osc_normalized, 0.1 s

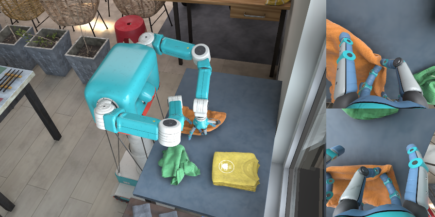R 295 -39 40, 0 0 -100, -72 69 0, 0, tips 0 -7 121, 75 0 122, 0 5 118, -76 0 122. L 421 -33 39, 0 0 -100, 72 -69 0, 0, tips 0 7 120, 83 0 119, 0 -5 119, -76 0 121. Base. Camera 697 -1001 1369, -30 60 -74, 94 32 -12

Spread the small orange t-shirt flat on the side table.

[0.000, 0.000, 0.000, 0.000, 0.000, 0.000, 0.95, 0.000, -0.113, 0.044, 0.039, 0.000, -0.026, 0.000, 0.138, 0.069, -0.026, 0.000, -0.019, 0.000, 0.000, 0.000, 0.000, 0.000, 0.000, 0.94, 0.000, 0.107, 0.044, 0.026, 0.000, -0.020, 0.000, -0.137, 0.069, -0.020, 0.000, -0.013, 0.000, 0.000, 0.000]
